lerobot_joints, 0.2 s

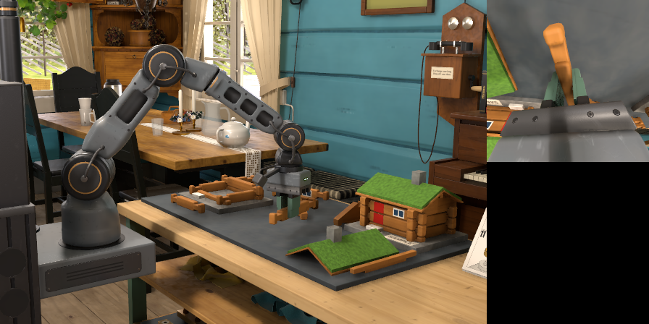R joints 32 29 97 0 54 -50, 469 -252 72, 0 -1 -100, -32 95 -1, 17. Torso joints 447. Base. Camera -503 -1430 487, 57 80 -19, 82 -58 0
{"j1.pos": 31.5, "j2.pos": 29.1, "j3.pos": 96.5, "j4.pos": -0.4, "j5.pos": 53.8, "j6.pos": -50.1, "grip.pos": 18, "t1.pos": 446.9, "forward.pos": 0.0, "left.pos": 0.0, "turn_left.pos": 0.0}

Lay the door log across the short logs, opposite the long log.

{"j1.pos": 26.1, "j2.pos": 24.5, "j3.pos": 101.4, "j4.pos": -0.3, "j5.pos": 54.1, "j6.pos": -55.2, "grip.pos": 0, "t1.pos": 446.9, "forward.pos": 0.1, "left.pos": 0.0, "turn_left.pos": 0.0}
